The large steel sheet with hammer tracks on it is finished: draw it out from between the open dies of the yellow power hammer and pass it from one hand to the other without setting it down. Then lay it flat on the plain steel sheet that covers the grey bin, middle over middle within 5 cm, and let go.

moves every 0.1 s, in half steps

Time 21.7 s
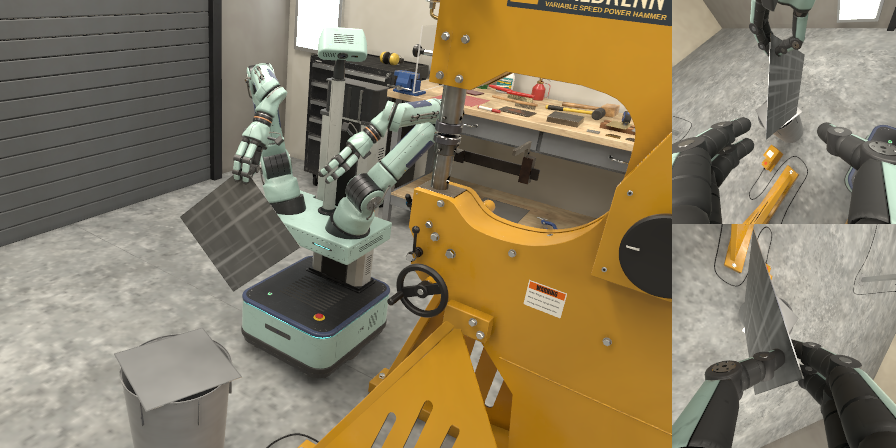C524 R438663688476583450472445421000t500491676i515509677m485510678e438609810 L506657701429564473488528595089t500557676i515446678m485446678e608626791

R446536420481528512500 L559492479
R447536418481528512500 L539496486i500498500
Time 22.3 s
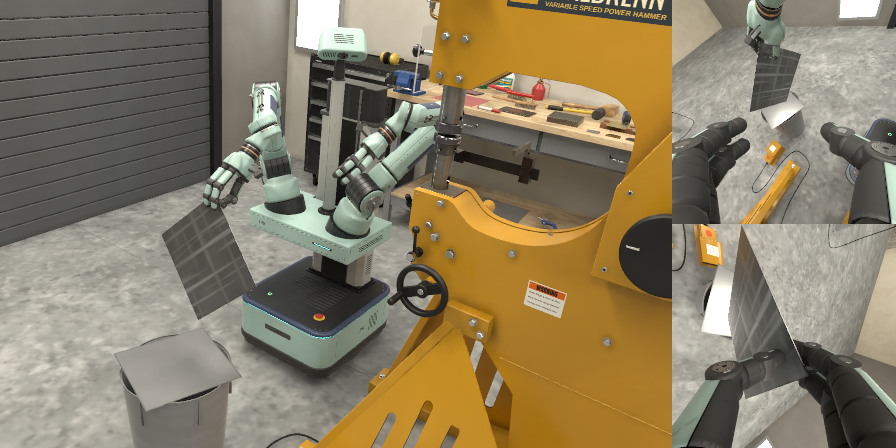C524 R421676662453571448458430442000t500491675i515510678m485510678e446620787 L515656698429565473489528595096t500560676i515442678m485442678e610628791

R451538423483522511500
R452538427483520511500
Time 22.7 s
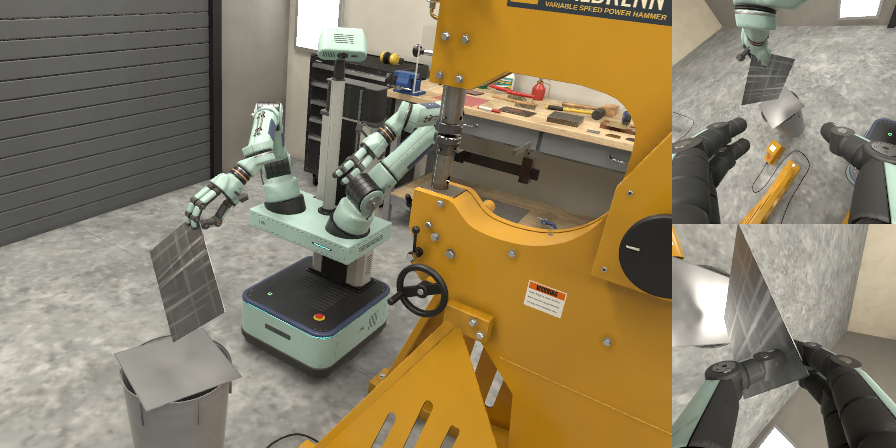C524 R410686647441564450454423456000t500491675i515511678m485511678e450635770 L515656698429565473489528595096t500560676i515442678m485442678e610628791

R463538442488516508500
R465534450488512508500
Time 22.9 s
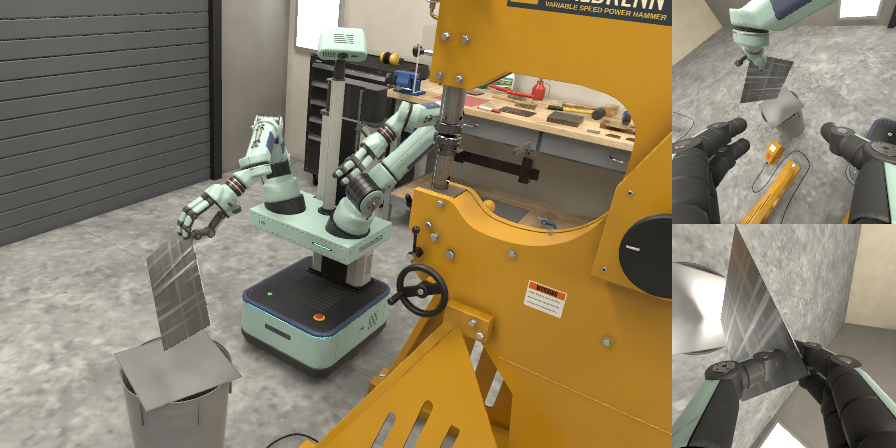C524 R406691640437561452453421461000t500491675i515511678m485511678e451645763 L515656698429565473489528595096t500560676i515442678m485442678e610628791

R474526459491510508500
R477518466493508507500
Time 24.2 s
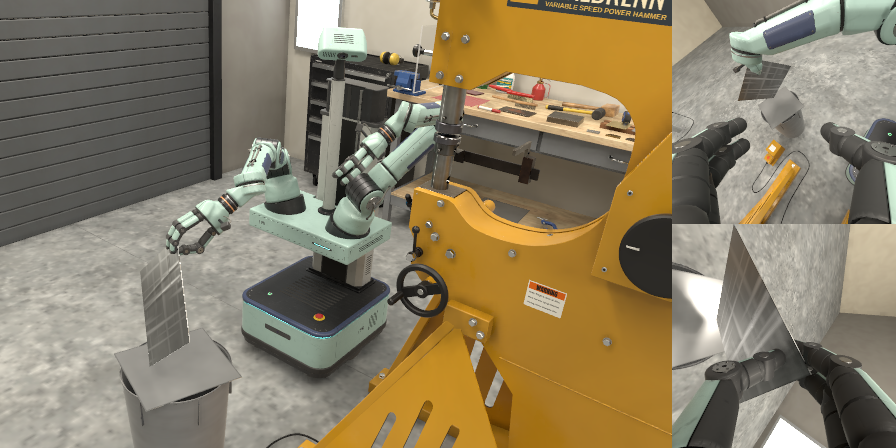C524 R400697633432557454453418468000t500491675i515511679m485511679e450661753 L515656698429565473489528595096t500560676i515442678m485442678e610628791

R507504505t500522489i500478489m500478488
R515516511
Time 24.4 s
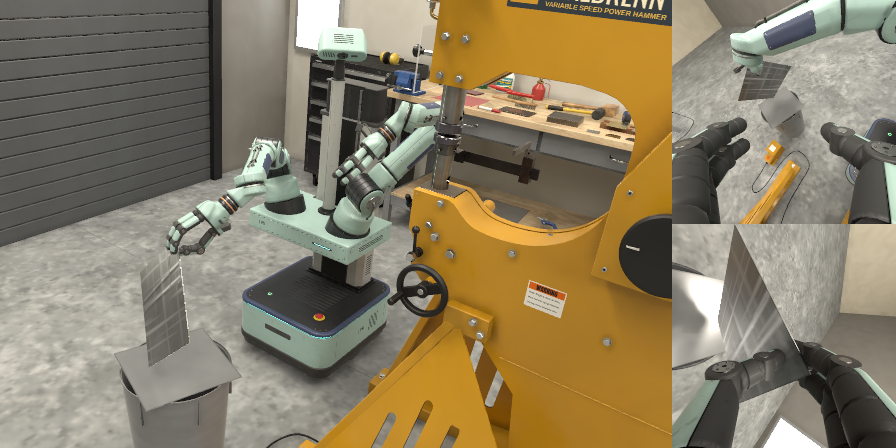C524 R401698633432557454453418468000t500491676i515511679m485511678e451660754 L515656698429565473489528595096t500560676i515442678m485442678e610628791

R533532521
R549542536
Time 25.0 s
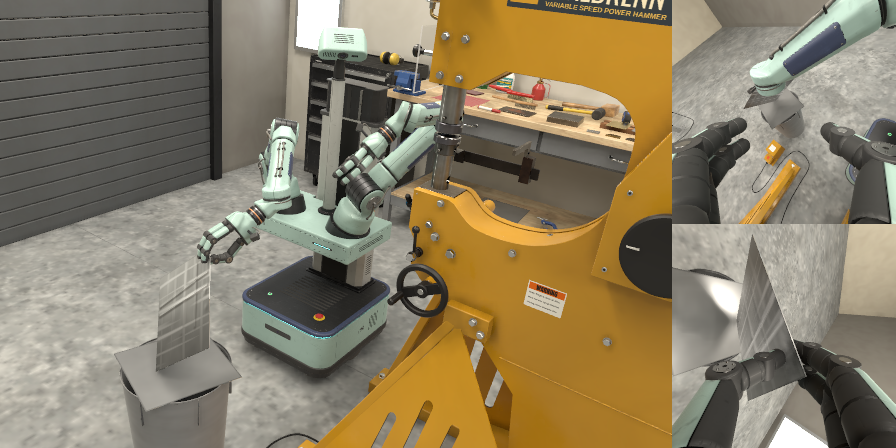C524 R422711647432556453454417469000t500491675i515510678m485509677e464646763 L515656698429565473489528595096t500560676i515442678m485442678e610628791

R579562560498502504500
R578566559498502504500
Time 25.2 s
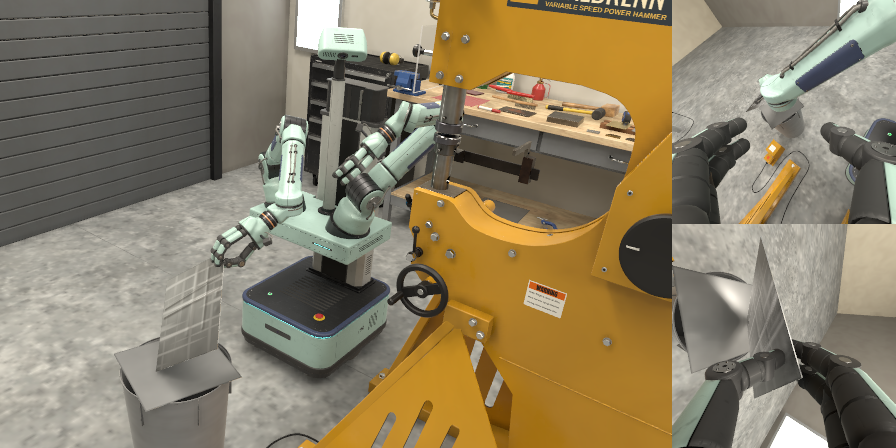C524 R430717653431554452455416470000t500491675i515510678m485509677e472643766 L515656698429565473489528595096t500560676i515442678m485442678e610628791

R575572556498502504500 L500500500
R571576551498502504500
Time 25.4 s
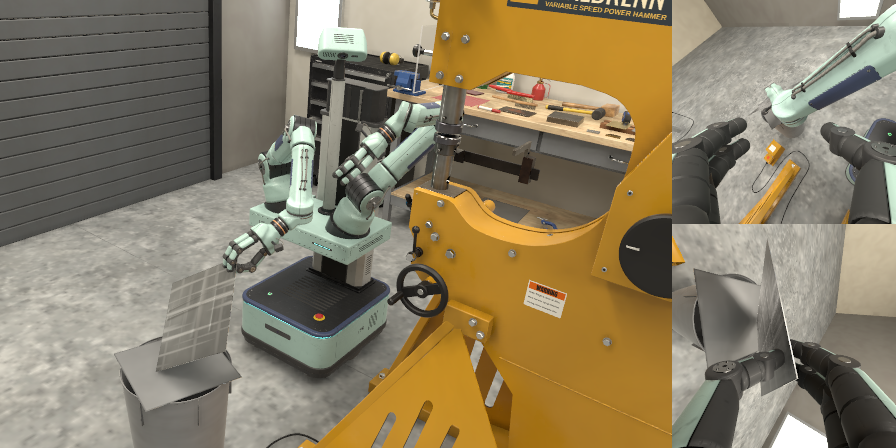C524 R438725658430553452456415471000t500490676i515509677m485508677e479644768 L515656698429565473489528595096t500560676i515442678m485442678e610628791

R567582550498500507500
R562588547498500507500
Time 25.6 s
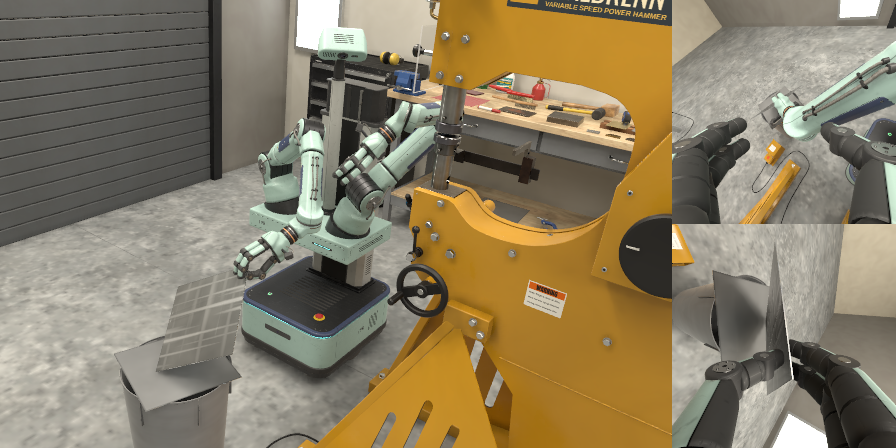C524 R445733663429551451458414471000t500490676i515508677m485508677e487646770 L515656698429565473489528595096t500560676i515442678m485442678e610628791

R553594541497502506500i500482490m500482490
R547598533497502506500e554560491
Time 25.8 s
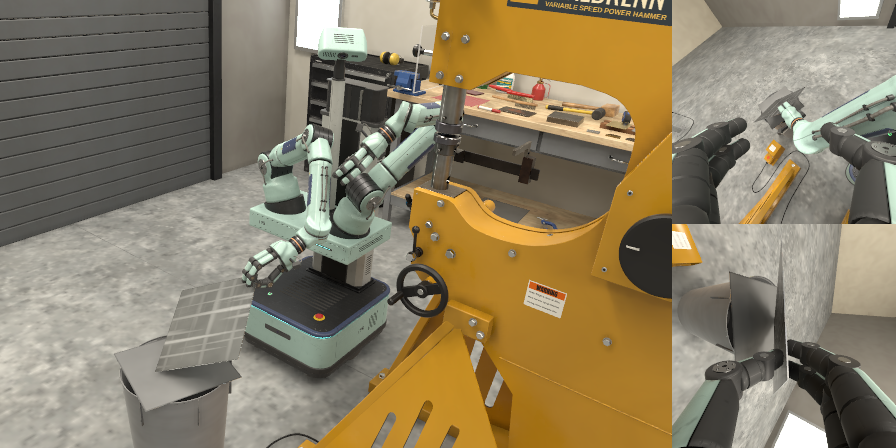C524 R451743667428549451459413473000t500490676i515508677m485508677e494651770 L515656698429565473489528595096t500560676i515442678m485442678e610628791

R540604529497502506500
R533606524497500506500
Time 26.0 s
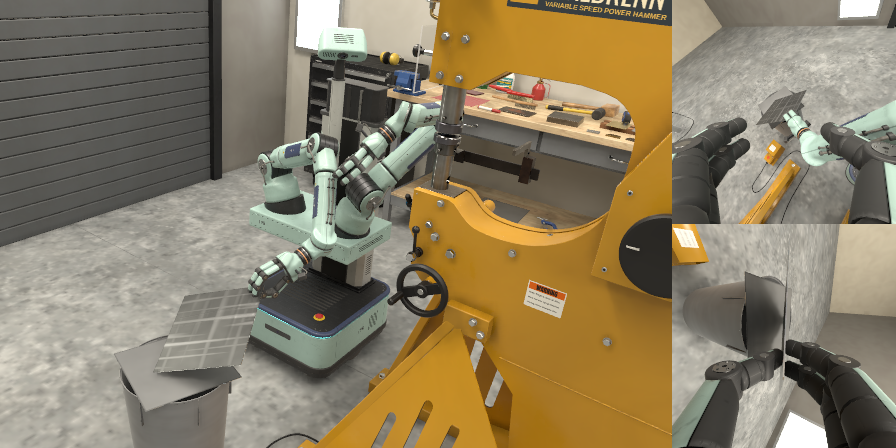C524 R455754670427547450461412474000t500490676i515508676m485508676e499658769 L515656698429565473489528595096t500560676i515442678m485442678e610628791

R523610519497500506500 L499500501
R518610514497500506500
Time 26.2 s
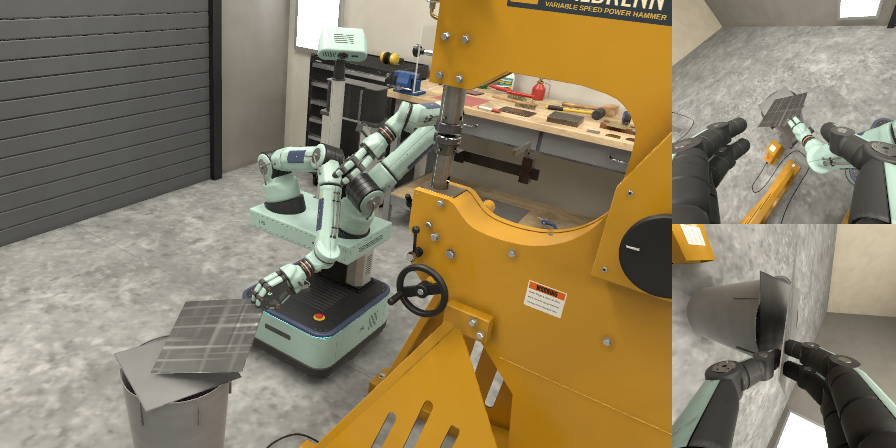C524 R457766671426544450463410475000t500490676i515507676m485507676e504667767 L515656698429565473489528595096t500560676i515442678m485442678e610628791

R511610509
R503608503499500501500t500524487i500484492m500483492
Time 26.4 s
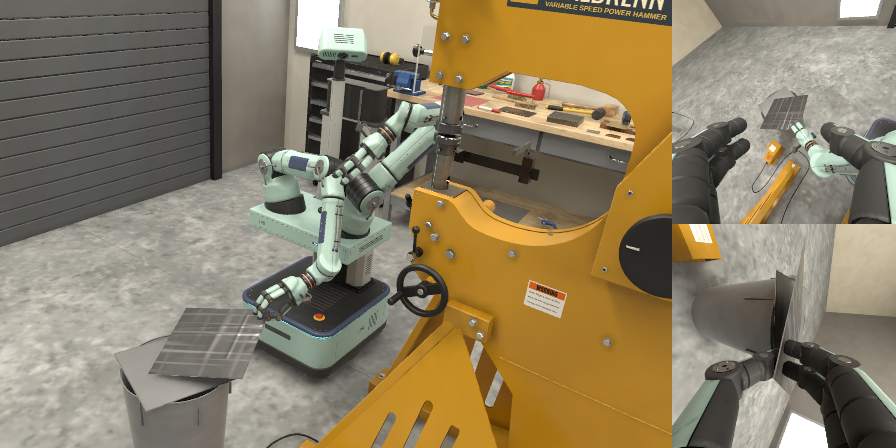C524 R458777672425543449465410476000t500489677i515507676m485507676e507678765 L515656698429565473489528595096t500560676i515442678m485442678e610628791

R488602492499500501500
R474588483
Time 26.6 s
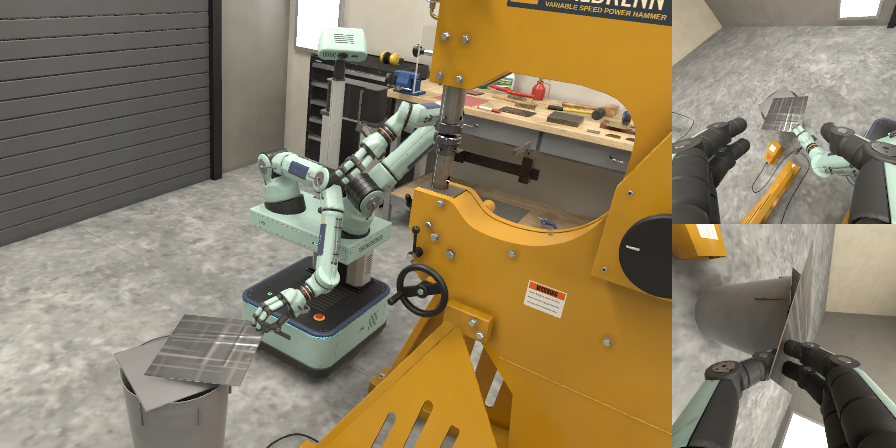C524 R457788671425542449465409476000t500489677i515507676m485507676e508688763 L515656698429565473489528595096t500560676i515442678m485442678e610628791

R457564471
R445540464
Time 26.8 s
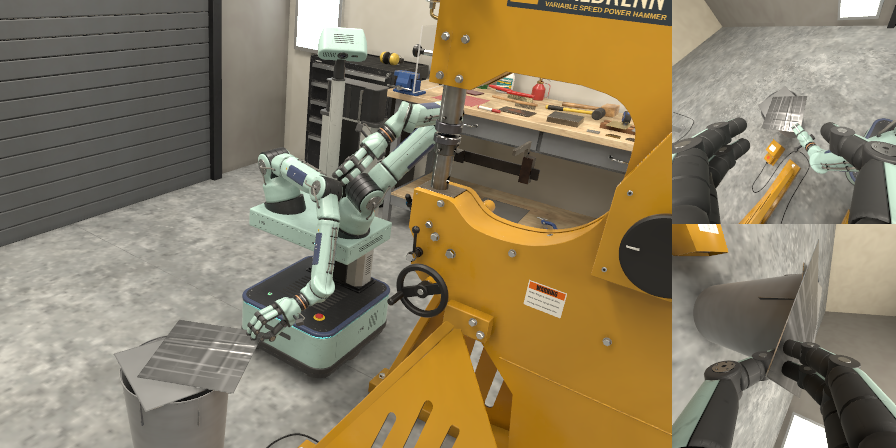C524 R452795668425542449466409477000t500488677i515507676m485507676e505696761 L515656698429565473489528595096t500560676i515442678m485442678e610628791

R441520459
R442508461
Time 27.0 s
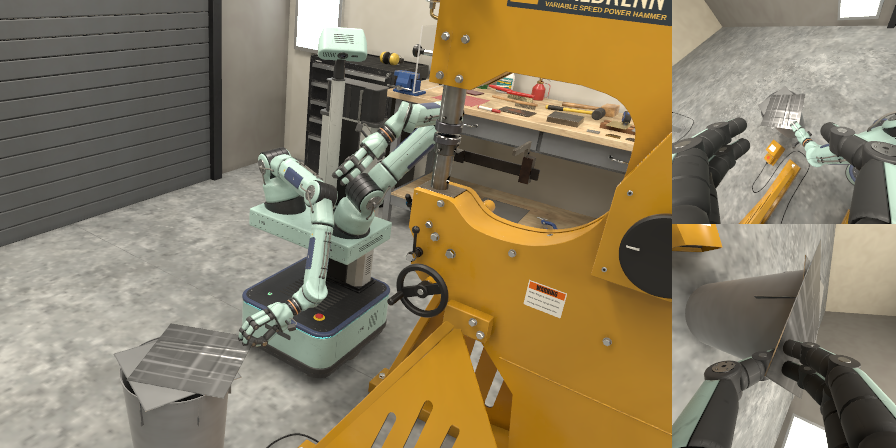C524 R446797664425541449466409477000t500488677i515507676m485507676e501700758 L515656698429565473489528595096t500560676i515442678m485442678e610628791

R455502468
R471500480
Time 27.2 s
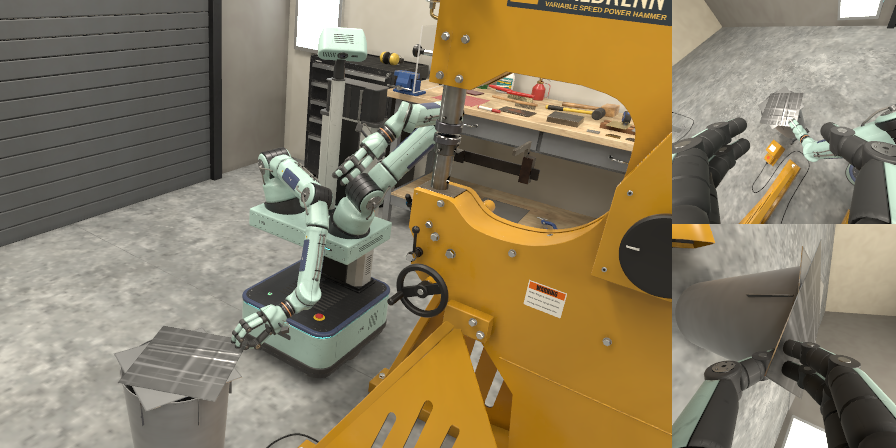C524 R441797661425541449466409477000t500488677i515507676m485507676e497702756 L515656698429565473489528595096t500560676i515442678m485442678e610628791

R489500491m500484492
hold
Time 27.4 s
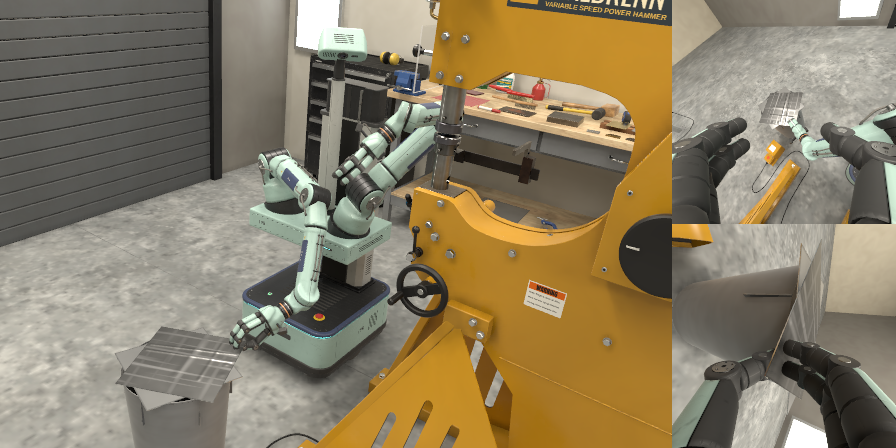C524 R440797660425541449466409477000t500488677i515507676m485507676e495702755 L515656698429565473489528595096t500560676i515442678m485442678e610628791

hold
hold
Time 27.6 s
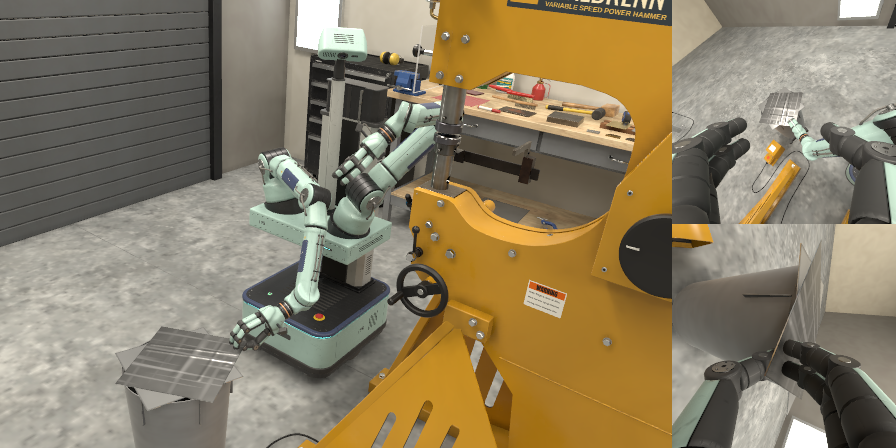C524 R440797660425541449466409477000t500488677i515507676m485507676e496702755 L515656698429565473489528595096t500560676i515442678m485442678e610628791

Rt500516492i500491496m500491496
R499500499t500503499i500498499m500498499
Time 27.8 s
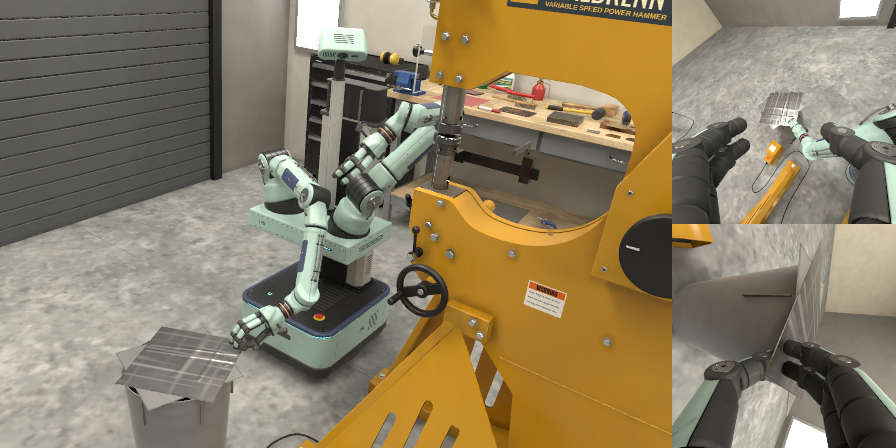C524 R440797660425541449466409477000t500487677i515507676m485507676e496702755 L515656698429565473489528595096t500560676i515442678m485442678e610628791

Rt500499500i500501500m500501500
R499502501
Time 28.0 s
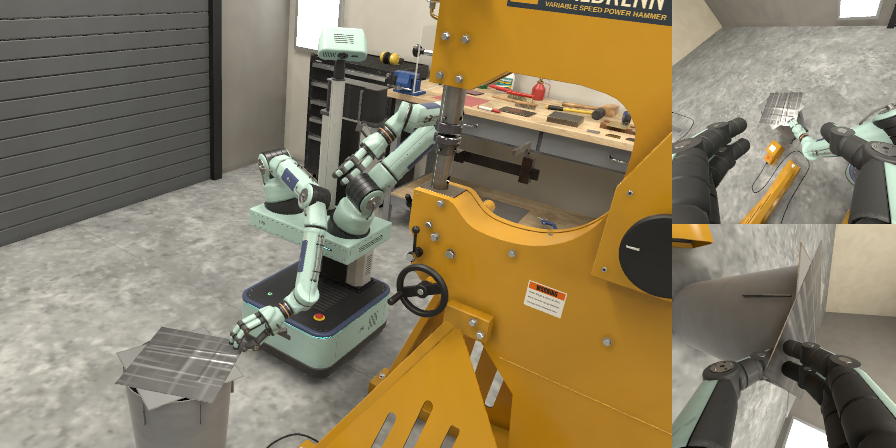C524 R440797660425542449466409476000t500485678i515508676m485508676e495702755 L515656698429565473489528595096t500560676i515442678m485442678e610628791

R499502501t500501499i500501500m500502500
R500504500t500501499i500502500
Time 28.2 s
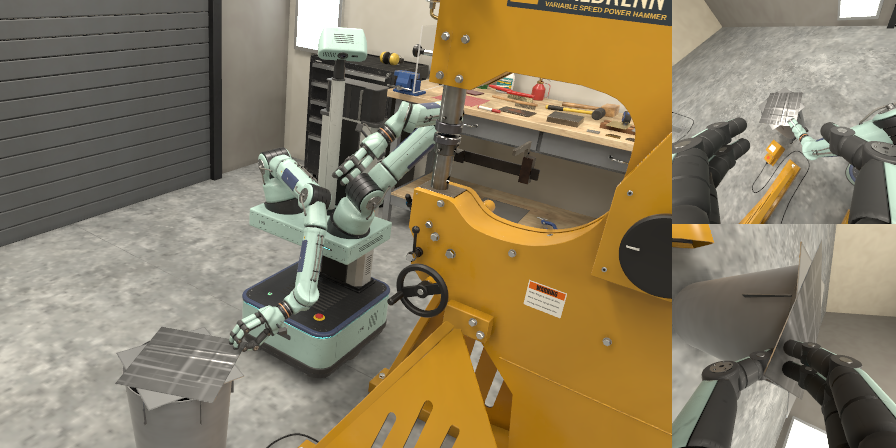C524 R440798660425542449465409476001t500485677i515509676m485509676e495702755 L515656698429565473489528595096t500560676i515442678m485442678e610628791

R500504500t500497499i500505500m500505500
Rt500492499i500511501m500511501
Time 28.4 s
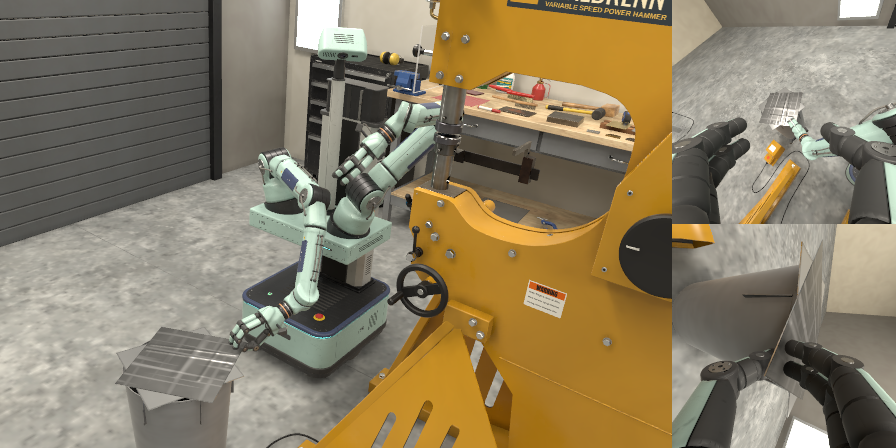C524 R440798660425542449465409476005t500484677i515511676m485511676e495702755 L515656698429565473489528595096t500560676i515442678m485442678e610628791

R500504500t500489499i500516501m500517501
R500504500t500489500i500515502m500515502
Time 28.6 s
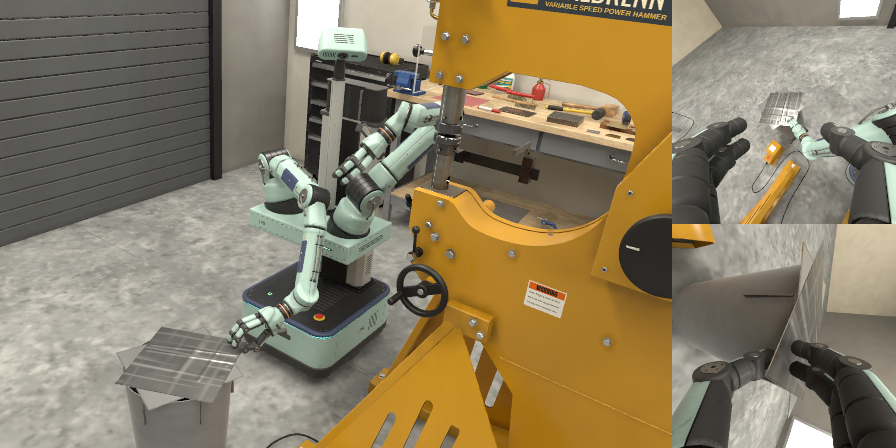C524 R440798660425542449465409476022t500477676i515521677m485521677e495703755 L515656698429565473489528595096t500560676i515442678m485442678e610628791

R500504500t500490500i500513501m500513501
R501504501t500490501i500511501m500511501
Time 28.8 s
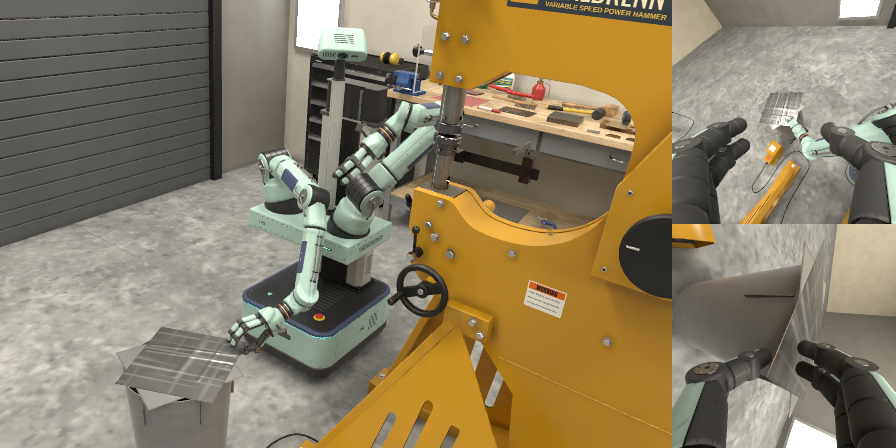C524 R440799660425542449465409476035t500471677i515528678m485528678e495703755 L515656698429565473489528595096t500560676i515442678m485442678e610628791

R510502508t500489500i500511500m500511500
R521500516t500489500i500511500m500511500
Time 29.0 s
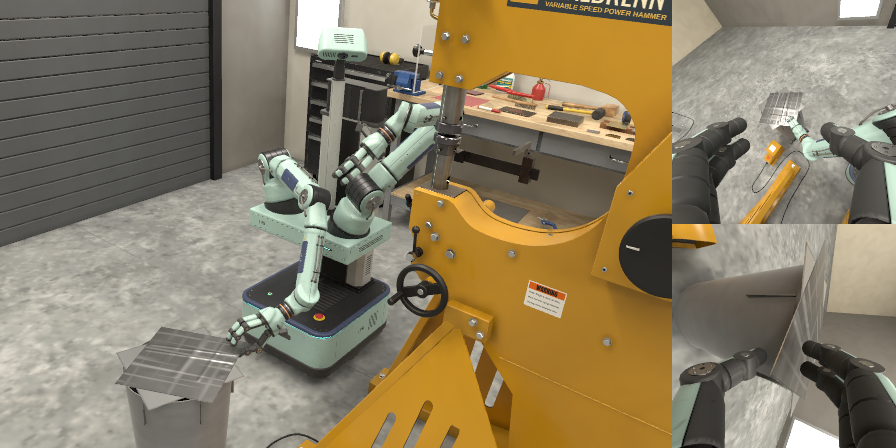C524 R442799661425542449465409476048t500464677i515535678m485535678e495703755 L515656698429565473489528595096t500560676i515442678m485442678e610628791

R537498526t500488500i500512500m500512500
R551498535t500488500i500512500m500512500
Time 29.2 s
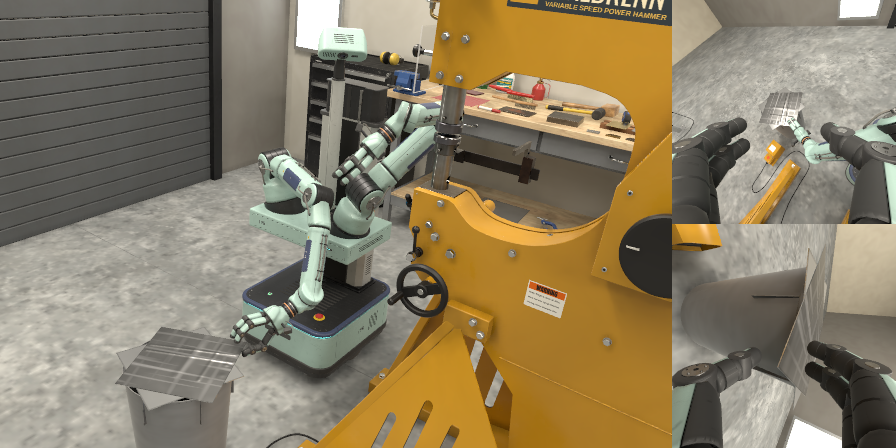C524 R446799664425542449465409476062t500457677i515541678m485542678e498702756 L515656698429565473489528595096t500560676i515442678m485442678e610628791

R562494541t500488500i500512500m500512500
R560484542t500488500i500512500m500512500
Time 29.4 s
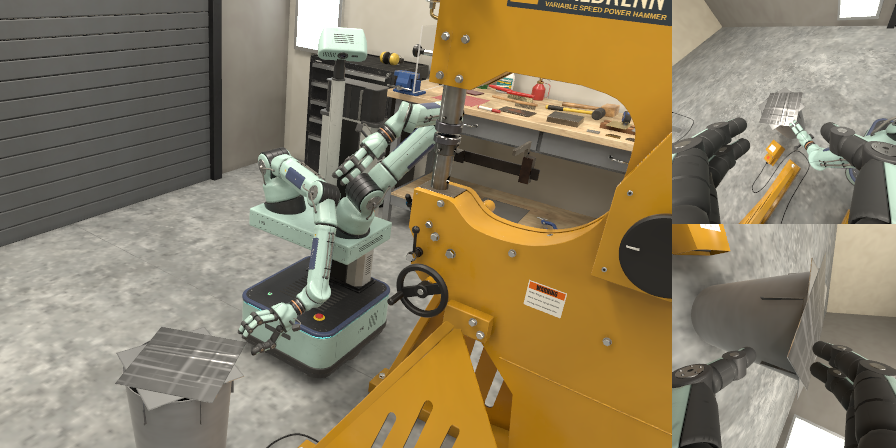C524 R452798668425542449465409476076t500450677i515549678m485549678e503700759 L515656698429565473489528595096t500560676i515442678m485442678e610628791

R554464538t500489500i500512500m500512500e534454526
R544442530t500492500m500508500
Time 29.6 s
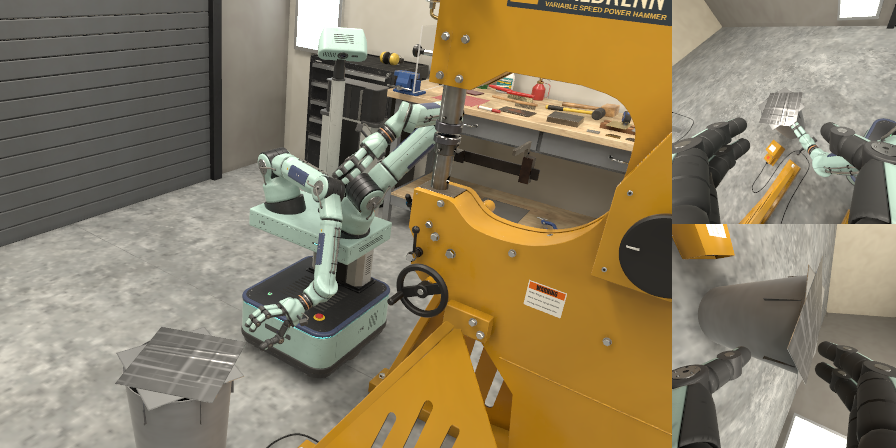C524 R458794672425542449465409476090t500443677i515556678m485556678e507696762 L515656698429565473489528595096t500560676i515442678m485442678e610628791

R533422521
R526416517
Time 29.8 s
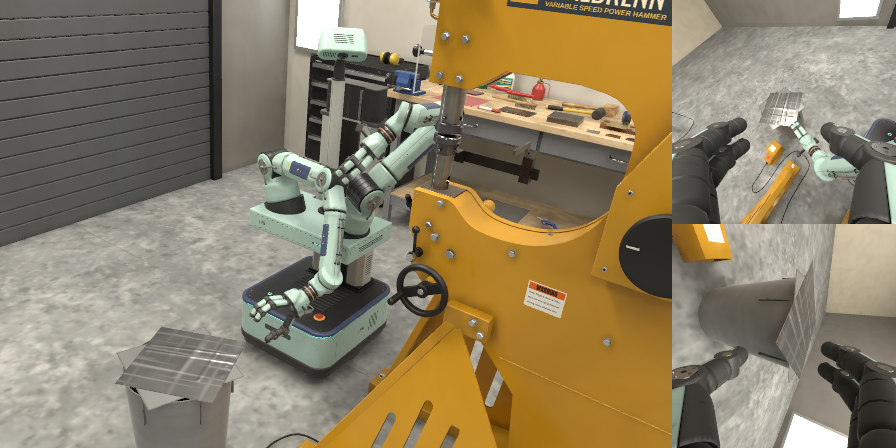C524 R461785674425542448465409476095t500441677i515558678m485558678e510688765 L515656698429565473489528595096t500560676i515442678m485442678e610628791

R516430512
R510454508
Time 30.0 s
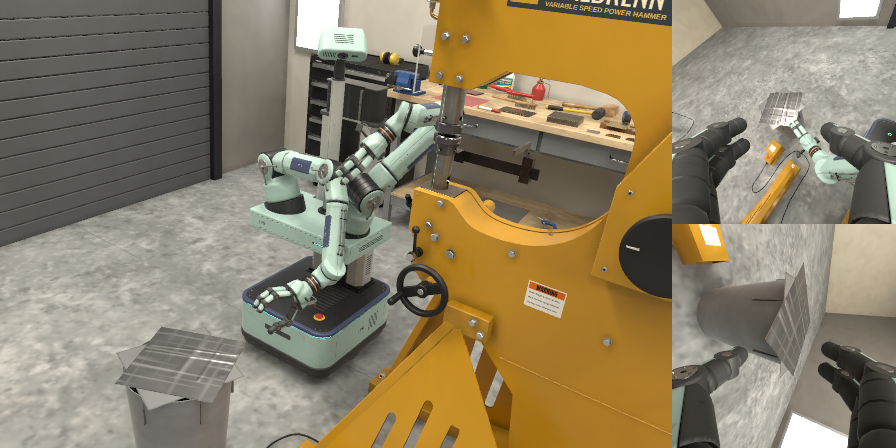C524 R463779675425543449465409476095t500441677i515558678m485558678e511681767 L515656698429565473489528595096t500560676i515442678m485442678e610628791

R503478503
hold
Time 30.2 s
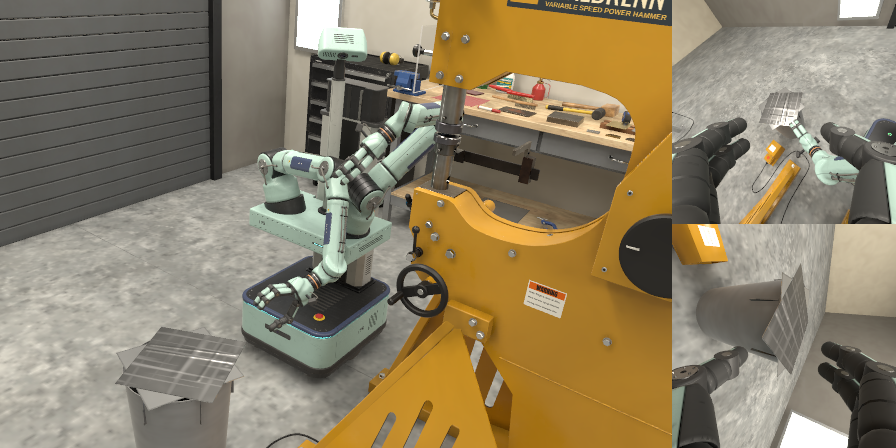C524 R463777675425543449465410476095t500441677i515558678m485558678e511679768 L515656698429565473489528595096t500560676i515442678m485442678e610628791

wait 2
R500500500
hold
R500502500
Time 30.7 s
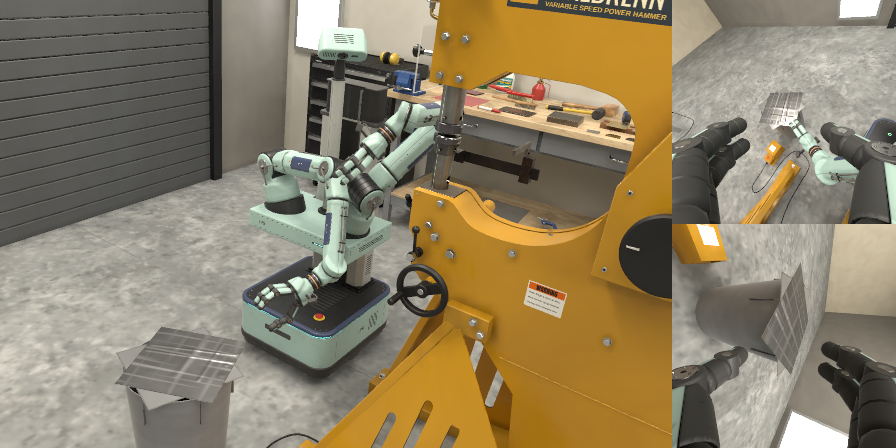C524 R463777675425542449465409476095t500441677i515558678m485558678e511679768 L515656698429565473489528595096t500560676i515442678m485442678e610628791

hold
R499502499
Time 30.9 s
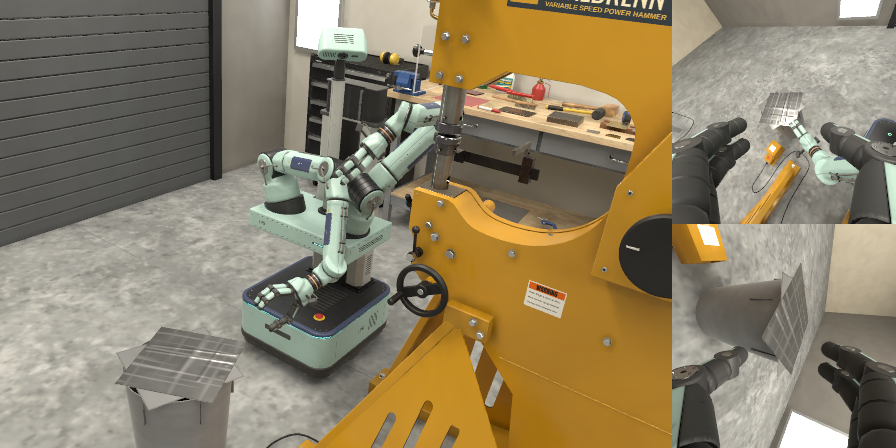C524 R463777675425542449465409476095t500441677i515558678m485558678e511679768 L515656698429565473489528595096t500560676i515442678m485442678e610628791

hold
hold
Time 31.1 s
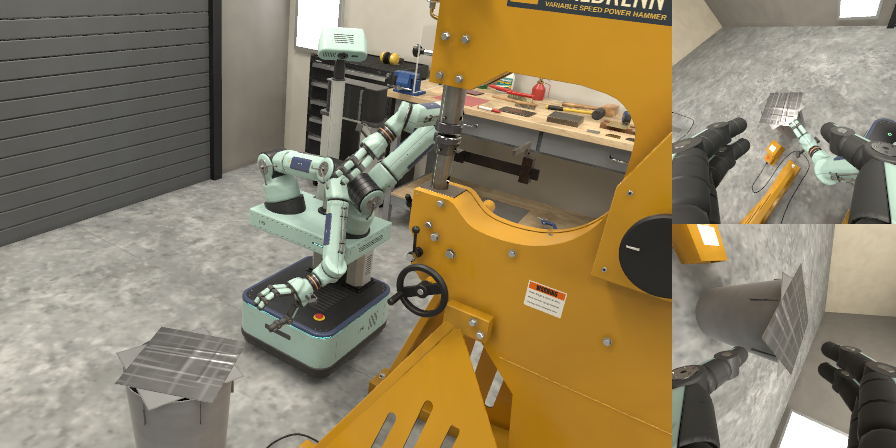C524 R463777675425542449465409476095t500441677i515558678m485558678e511680767 L515656698429565473489528595096t500560676i515442678m485442678e610628791

hold
hold
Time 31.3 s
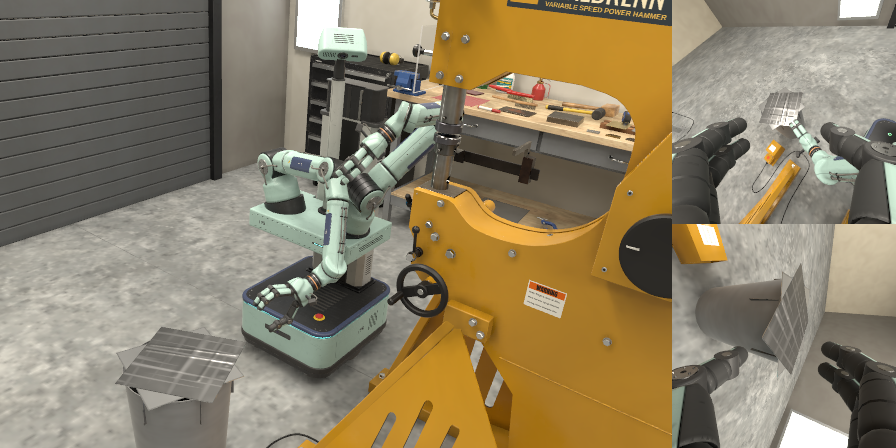C524 R463777675425542449465409476095t500441677i515558678m485558678e511680767 L515656698429565473489528595096t500560676i515442678m485442678e610628791

hold
hold
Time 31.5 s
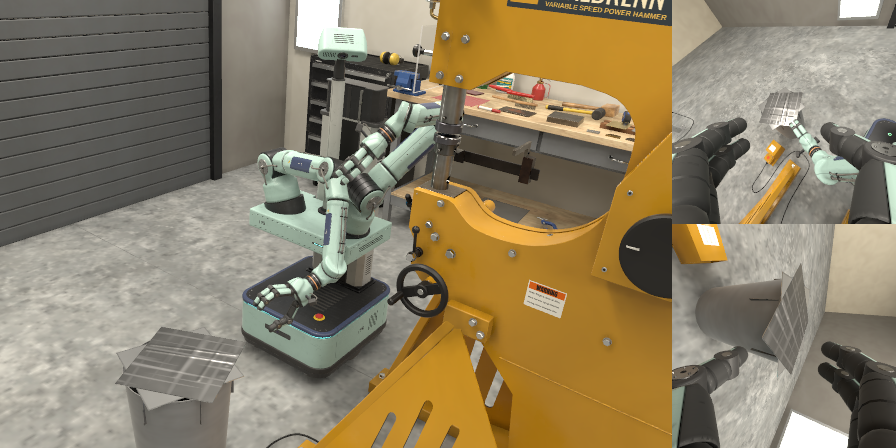C524 R463777675425542449465409476095t500441677i515558678m485558678e511680767 L515656698429565473489528595096t500560676i515442678m485442678e610628791

hold
hold
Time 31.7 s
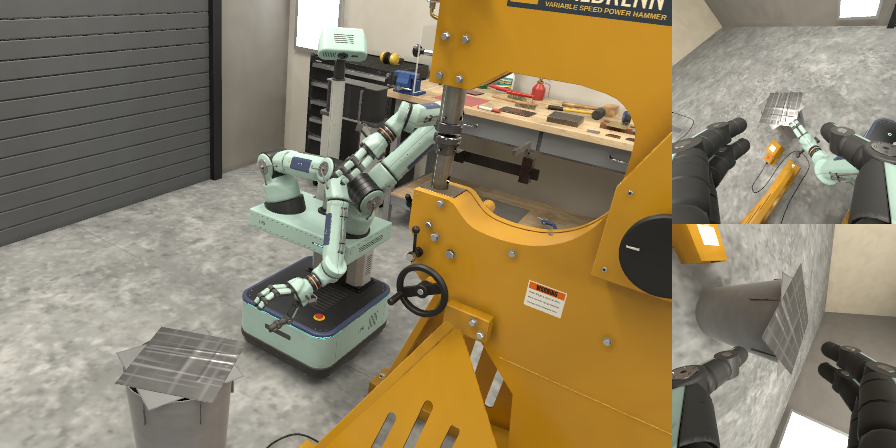C524 R463777675425542449465409476095t500441677i515558678m485558678e511680767 L515656698429565473489528595096t500560676i515442678m485442678e610628791

done
